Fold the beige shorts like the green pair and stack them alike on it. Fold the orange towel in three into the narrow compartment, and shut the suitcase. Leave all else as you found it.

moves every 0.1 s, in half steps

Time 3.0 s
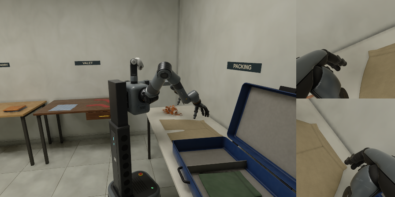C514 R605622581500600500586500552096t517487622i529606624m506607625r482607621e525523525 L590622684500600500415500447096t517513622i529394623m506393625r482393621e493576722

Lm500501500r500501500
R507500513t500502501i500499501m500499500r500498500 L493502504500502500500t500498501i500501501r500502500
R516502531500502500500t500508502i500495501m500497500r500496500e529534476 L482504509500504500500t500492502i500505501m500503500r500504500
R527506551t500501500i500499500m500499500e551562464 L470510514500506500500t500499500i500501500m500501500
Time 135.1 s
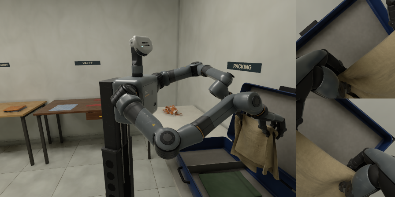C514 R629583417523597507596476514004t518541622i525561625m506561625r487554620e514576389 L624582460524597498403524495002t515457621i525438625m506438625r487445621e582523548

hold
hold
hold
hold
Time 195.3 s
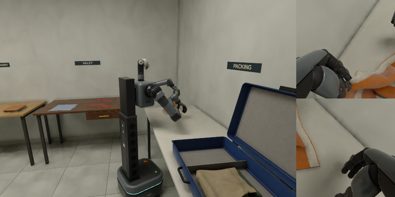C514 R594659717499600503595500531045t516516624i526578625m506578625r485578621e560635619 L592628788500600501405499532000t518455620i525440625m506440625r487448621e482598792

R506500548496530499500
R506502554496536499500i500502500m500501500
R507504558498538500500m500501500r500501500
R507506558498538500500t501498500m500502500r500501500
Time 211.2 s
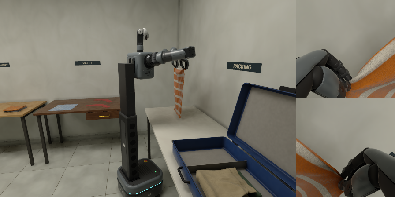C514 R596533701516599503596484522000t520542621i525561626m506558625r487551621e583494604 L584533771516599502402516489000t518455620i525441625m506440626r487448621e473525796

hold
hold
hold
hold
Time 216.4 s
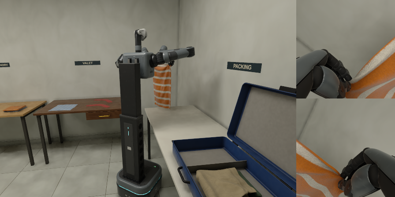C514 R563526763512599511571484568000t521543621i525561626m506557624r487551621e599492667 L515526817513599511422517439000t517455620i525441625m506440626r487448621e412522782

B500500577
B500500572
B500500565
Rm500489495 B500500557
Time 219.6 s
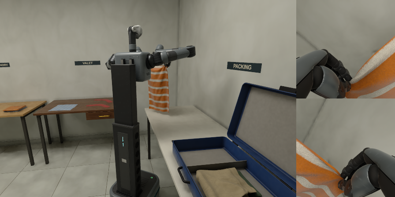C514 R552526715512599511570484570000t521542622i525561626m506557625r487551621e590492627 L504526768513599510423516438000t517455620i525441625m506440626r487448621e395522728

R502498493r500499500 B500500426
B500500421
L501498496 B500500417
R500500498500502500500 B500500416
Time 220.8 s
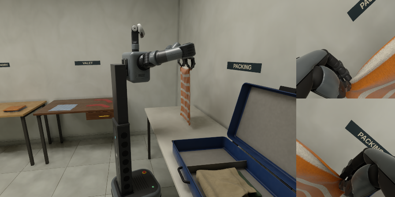C514 R594526630516599501598484506000t519542622i525559625m506558625r487550621e564492540 L593526702516599500401516504000t518455620i525441625m506441626r487448621e484522744

B500500434
R498498500 B500500440
Ri498476489 B500500447
L497498503 B500500454
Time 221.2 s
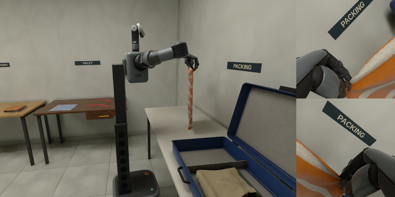C514 R594526607516599498598484489000t518542622i525559625m506558625r487550621e548492522 L605526678516599497404516521000t518455620i525441625m506441625r487448621e507522737

B500500461
R499500504 B500500468
R499500504 L499500504 B500500476
B500500484
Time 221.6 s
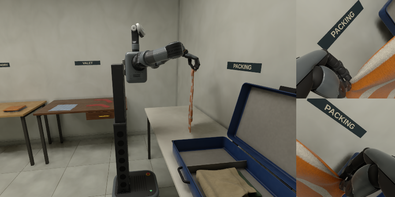C514 R593526596516599497597484480000t518542622i525559625m506558625r487550621e538492514 L610526665516599495406517530000t518455620i525441625m506441625r487448621e518522732

R499498504500498500500 L499500504 B500500491
hold
hold
hold
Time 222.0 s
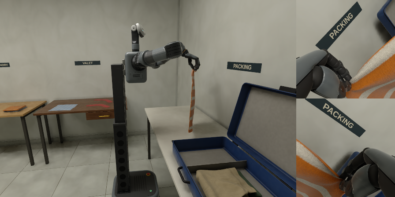C514 R592526595516599497597484480000t518542622i525559625m506558625r487550621e537492513 L610526664516599495406517531000t518455620i525441625m506441625r487448621e520522731

hold
hold
hold
hold
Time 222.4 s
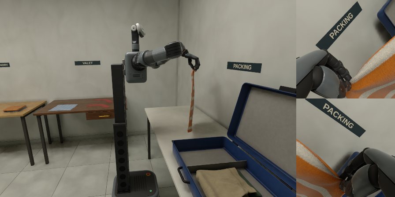C514 R592526595516599496597484480000t518542622i525559625m506558625r487550621e537492513 L610526664516599495406517531000t518455620i525441625m506441625r487448621e520522732

hold
hold
hold
hold
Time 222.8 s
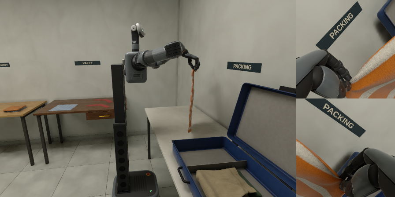C514 R592526595516599496597484480000t518542622i525559625m506558625r487550621e537492513 L610526664516599495406517531000t518455620i525441625m506441625r487448621e520522732

R500500498 L500500498
hold
hold
L500498500
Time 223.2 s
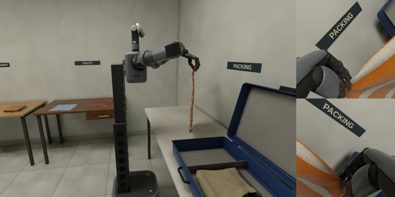C514 R592526595516599497597484480000t518542622i525559625m506558625r487550621e537492513 L610526664516599495406517531000t518455620i525441625m506441625r487448621e520522732

hold
hold
hold
hold
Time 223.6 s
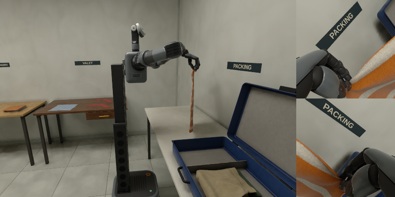C514 R592526595516599496597484480000t518542622i525559625m506558625r487550621e537492513 L610526664516599495406517531000t518455620i525441625m506441625r487448621e520522731

hold
hold
hold
hold
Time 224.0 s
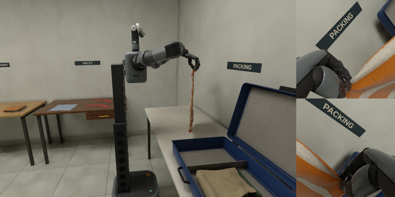C514 R592526595516599496597484480000t518542622i525559625m506558625r487550621e537492513 L610526664516599495406517531000t518455620i525441625m506441625r487448621e520522731

hold
hold
hold
hold
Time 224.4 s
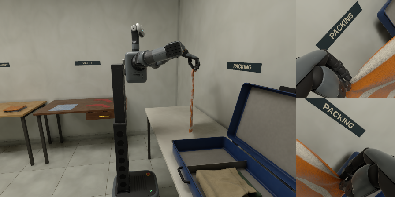C514 R592526595516599496597484480000t518542622i525559625m506558625r487550621e537492513 L610526664516599495406517531000t518455620i525441625m506441625r487448621e520522731

hold
hold
hold
hold
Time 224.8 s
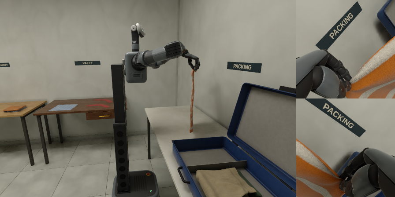C514 R592526595516599496597484480000t518542622i525559625m506558625r487550621e537492513 L610526664516599495406517531000t518455620i525441625m506441625r487448621e520522731

hold
hold
hold
hold
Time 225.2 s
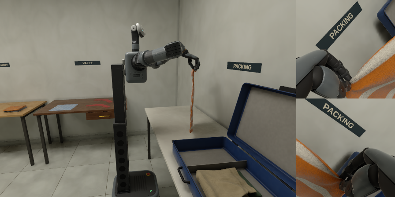C514 R592526595516599496597484480000t518542622i525559625m506558625r487550621e537492513 L610526664516599495406517531000t518455620i525441625m506441625r487448621e520522731

hold
hold
hold
hold
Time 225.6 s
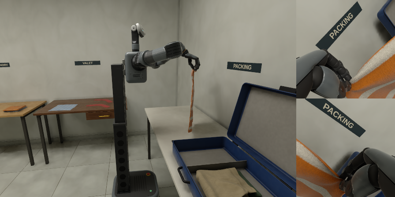C514 R592526595516599496597484480000t518542622i525559625m506558625r487550621e537492513 L610526664516599495406517531000t518455620i525441625m506441625r487448621e520522731

hold
hold
hold
hold
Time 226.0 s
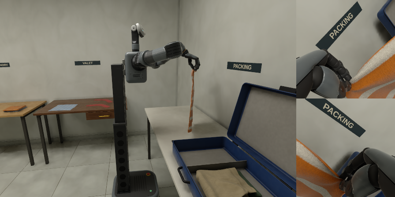C514 R592526595516599496597484480000t518542622i525559625m506558625r487550621e537492513 L610526664516599495406517531000t518455620i525441625m506441625r487448621e520522731

hold
hold
hold
hold
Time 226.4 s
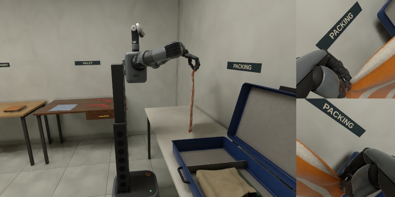C514 R592526595516599496597484480000t518542622i525559625m506558625r487550621e537492513 L610526664516599495406517531000t518455620i525441625m506441625r487448621e520522731

hold
hold
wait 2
R488494511500502500500 L492496510500502500500
R479490524500504498500 L487490520500504498500
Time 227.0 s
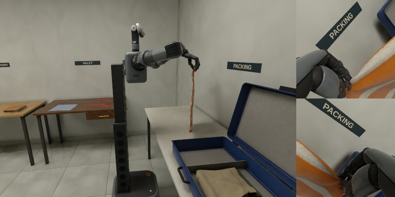C514 R592525595516599496597484480000t518542622i525559625m506558625r487550621e537492513 L610526665516599495406517531000t518455620i525441625m506441625r487448621e519522732

R470486537500504498500 L481486530500504498500
R465484542500504498500 L476484537500504498500
R460482547500506498500 L474482542500506498500
R459480550499508496500e533470556 L474480542500508498500
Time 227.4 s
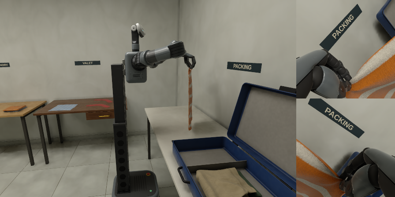C514 R585522604517598496595482476000t518543622i525559625m506558625r487550621e544490521 L606522672517598494408518534000t518454620i525441625m506441625r487448621e513520737

R457480550499506496500e523448556 L474480542498508499500
R457480548498506499500e514436556 L474480542498506499500
R457480548500506498500e508434562 L472480542500506498500
R459480550500506498500e501432562 L472480542500506498500
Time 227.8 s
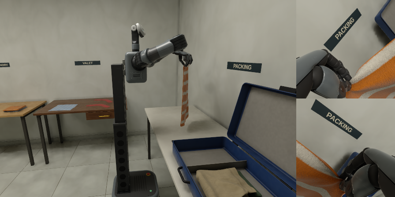C514 R576518615519598494594480472000t518543622i525559625m506558625r487550621e548478533 L600518681519598492410521538000t518454620i525441625m506441625r487448621e503518741

R459480550500506498500e493430564 L474482542500508500500
R459480550500508498500e486428566 L473480540500508498500
R458480548500508498500i498476489e480428567 L474480542500506498500
R457480550500506498500e472430567 L474480542500506498500
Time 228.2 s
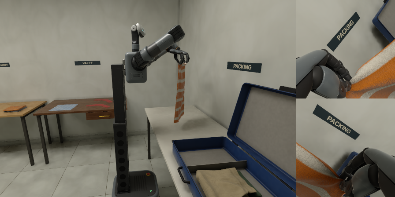C514 R567514625520598492592478466000t518543622i525559625m506558626r487550621e545463548 L594514690520597490412522543000t518454620i525441625m506441625r487448621e495517744

R457482550500506498500e463432567 L474480542498506499500
R457482548500506498500e455436567 L474482542498506499500
R458480548499506496500e449438567 L474480544500508498500
R460480547500506498500e442444564 L474480542500508500500
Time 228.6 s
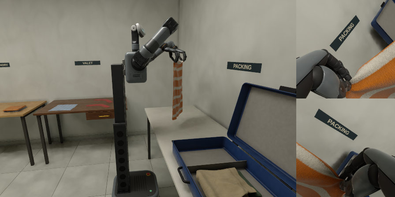C514 R558510636522597490589476462000t517543622i525559625m506558626r487550621e536449562 L589510700522597488415525547000t518454620i525441625m506441625r487448621e488518746

R462480547500506498500e443454560 L475482539500506500500
R463482542500506498500e448464555 L478484535500506498500
R470486535500504498500e452472545 L481486530
R478488526500504498500e468482535 L485488522500504500500
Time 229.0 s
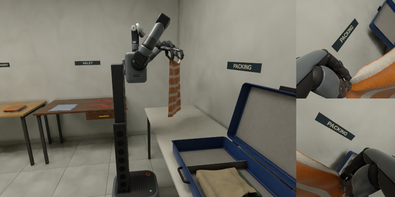C514 R551507645523597489587474459000t517543621i525559625m506558625r487550621e525440574 L584507708523597487417526550000t518454620i525441625m506441625r487448621e485520746

R487492516e486494518 L492492510
L500496502
hold
hold
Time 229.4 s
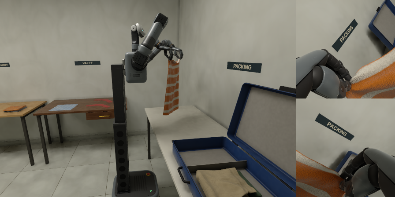C514 R549506647523597488587474458000t517543621i525559625m506558625r487550621e523440577 L583506710522597486418526551000t518454620i525441625m506441625r487448621e485520746

hold
R498500499
hold
L498498500
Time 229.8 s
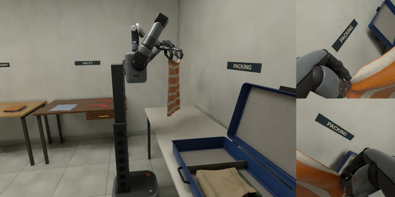C514 R549506647523597488587474458000t517543621i525559625m506558625r487550621e523440577 L583506709522597487418526551000t518454620i525441625m506441625r487448621e485520746

hold
hold
L500500498
hold
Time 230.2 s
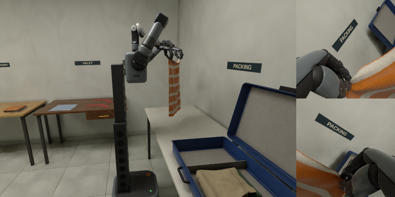C514 R549506647523597488587474458000t517543621i525559625m506558625r487550621e523440577 L583506709522597487418526551000t518454620i525441625m506441625r487448621e485520746

R498500500 L496500501 B500500498
B500500492
B501500482
B501500471
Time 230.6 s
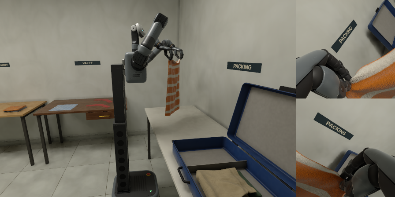C514 R549506646523597488586474456000t517543621i525559625m506558625r487550621e522440576 L584506707522597486419526553000t518454620i525441625m506441625r487448621e488521745

L505500495 B501500461
L506500492 B502500452
B502500445
R501498496 L501498496 B502500438
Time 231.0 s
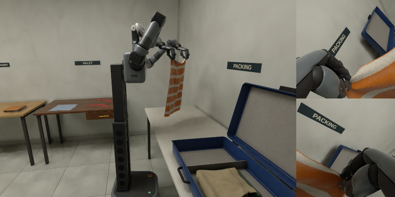C514 R554506633521597485579474445000t517543621i525559625m506558625r487550621e517440568 L597506689520597483427526563000t518454620i525441625m506442625r487448621e506520740

B502500432
B503500426
B503500422
B503500419
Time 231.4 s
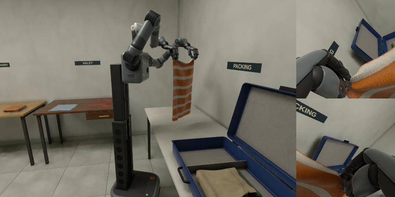C514 R556506613517597481566474429000t517543621i524558625m506558625r487550621e506440557 L610506659516597479442526577000t519454620i525441625m506442625r487448621e532520728

L501500496 B503500418
B503500417
L498498499 B503500419
B503500422
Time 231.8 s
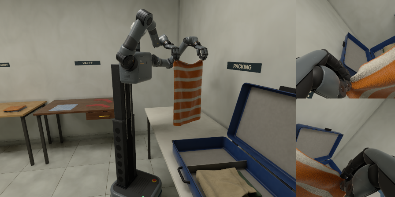C514 R554506590512597477547474415000t516543621i524558625m506558625r487550621e491440548 L617506621510597477462526589000t519454620i525441625m506442625r487448621e558520708

B503500426
R498500500 B503500432
B502500437
B502500445
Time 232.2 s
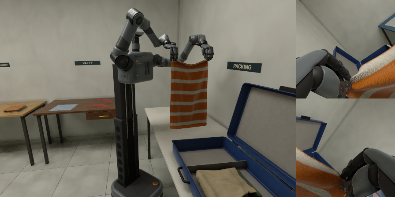C514 R547506571507597475528474408000t516543621i524558625m506558625r487550621e477440543 L615506589505597475482526595000t519454620i525441625m506442625r487448621e576520686

L499498502i498523490 B502500454
L499498504 B502500463
R499498504 B501500472
L499500504m500512494 B500500482
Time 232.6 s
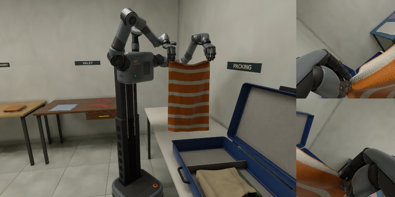C514 R541506562504597474517474405000t516543621i524557625m506558625r487550621e469440541 L612506571502597475493526596000t519454620i525441625m506442625r487448621e583520672

L500500506 B501500493
R501500504 Lt503474486 B508500499
B521500502
B536500501
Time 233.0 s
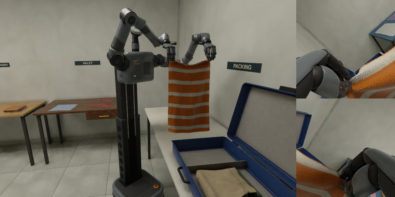C514 R542505560504596474516473405000t516543621i524557625m506558626r487550621e471440539 L612505569502596474494526596000t519454620i525440625m506442625r487448621e586521668

Lm500513494r500501500 B547500500
B550500499
B547500499
B538500499
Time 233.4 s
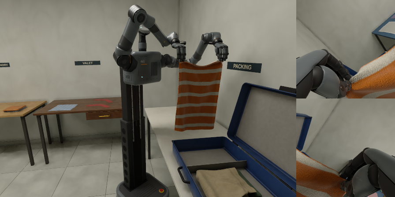C514 R558507541504597475516474405000t516543621i524557625m506558625r487550621e484440523 L628507550501597475494525597000t519454621i525440625m506442626r487449621e600521652

B523500500
hold
hold
hold
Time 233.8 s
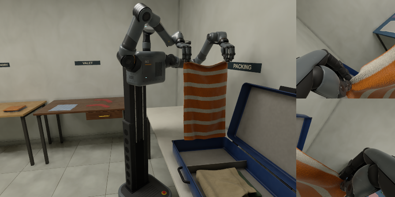C514 R562507537503597475516475405000t516543621i524557625m506558625r487550621e488439519 L632507545501597475494525597000t519454621i525440625m506442626r487449621e603521648

hold
hold
hold
hold
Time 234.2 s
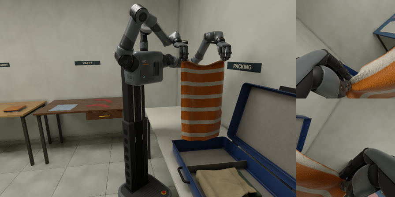C514 R560506539504596474516474405000t516543621i524557625m506558626r487550621e488440519 L630505548502597474494526596000t519454621i525440625m506442626r487449621e603521648

R503500497
hold
hold
R491498506
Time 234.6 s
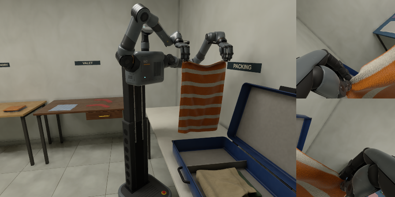C514 R560506539504597474516474405000t516543621i524557625m506558626r487550621e488440519 L631506547502597474494526596000t519454621i525440625m506442626r487449621e603521648

hold
hold
hold
hold
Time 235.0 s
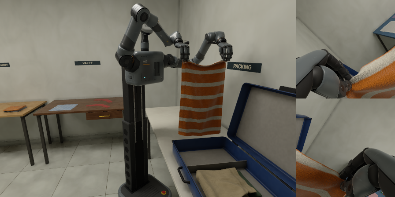C514 R561506538504597474516474405000t516543621i524557625m506558626r487550621e488440519 L631506547502597474494526596000t519454621i525440625m506442626r487449621e603521648

hold
hold
hold
hold
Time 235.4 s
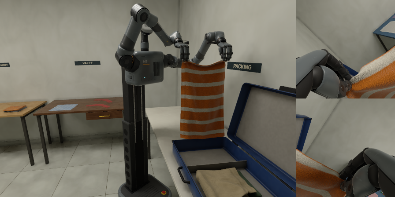C514 R560506539504597474516474405000t516543621i524557625m506558626r487550621e488440519 L630506548502597474494526596000t519454621i525440625m506442626r487449621e603521648

hold
hold
hold
hold
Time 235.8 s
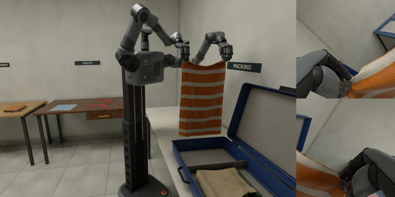C514 R561506538504597474516474405000t516543621i524557625m506558626r487550621e488440519 L631506547502597474494526596000t519454621i525440625m506442626r487449621e603521648

hold
hold
hold
hold
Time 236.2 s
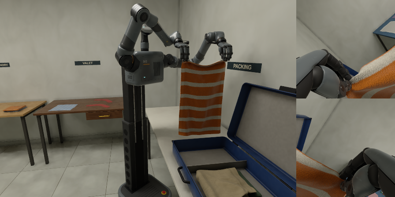C514 R560506539504597474516474405000t516543621i524557625m506558626r487550621e488440519 L630506547502597474494526596000t519454621i525440625m506442626r487449621e603521648

hold
hold
hold
hold
